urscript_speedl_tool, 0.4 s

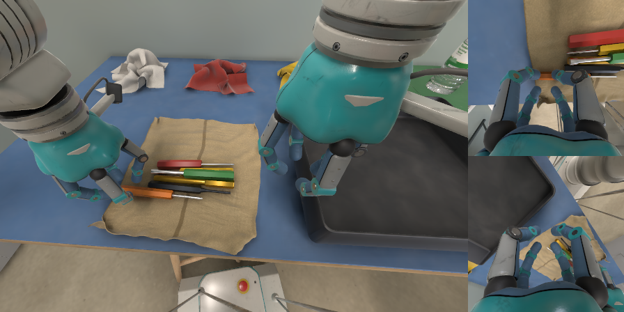R 77 169 118, 0 100 0, -100 0 1, 27, tips 0 -20 123, 20 0 123, 0 20 123, -20 0 123. L -177 246 137, 0 100 0, 78 0 63, 28, tips 0 21 123, 21 0 123, 0 -21 123, -21 0 123. Base. Head -9 52. Camera 277, 0 79 62, 100 0 0

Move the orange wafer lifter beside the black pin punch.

speedl(in_tool([0.000, 0.000, 0.000, 0.00, 0.00, 0.00]), a=5) # right
rq_move(201) # right
set_thumb([0.000, 0.000, 0.000]) # right
set_index([0.000, 0.000, 0.000]) # right
set_middle([0.000, 0.000, 0.000]) # right
set_ring([0.000, 0.000, 0.000]) # right
speedl(in_tool([0.002, -0.001, 0.032, 0.00, 0.00, 0.00]), a=5) # left
rq_move(197) # left
set_thumb([0.000, 0.000, 0.000]) # left
set_index([0.000, 0.000, 0.000]) # left
set_middle([0.000, 0.000, 0.000]) # left
set_ring([0.000, 0.000, 0.000]) # left
set_base([0.000, 0.000, 0.000])
set_head([0.00, 0.00])
